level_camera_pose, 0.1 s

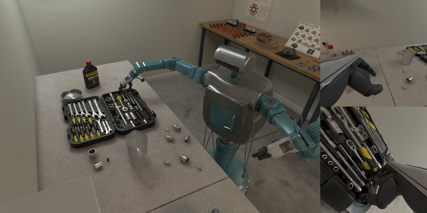R -263 919 1519, -14 97 22, -90 -3 -43, 8, tips 18 30 107, 18 64 108, 6 44 73. L 391 664 634, -36 79 50, 81 0 59, 17, tips 15 -24 124, 15 -70 126, 7 -43 74. Base. Camera 1807, 0 57 82, 100 -1 0
R434730630486597522410497457008t500500500i500500500m500500500 L598666409464579550581500559017t500500500i500500500m500500500 B500500500

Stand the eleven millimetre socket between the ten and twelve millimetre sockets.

R434729630486597522410497457008t500499500m501500501 L598666409464579550581500559016i500501500
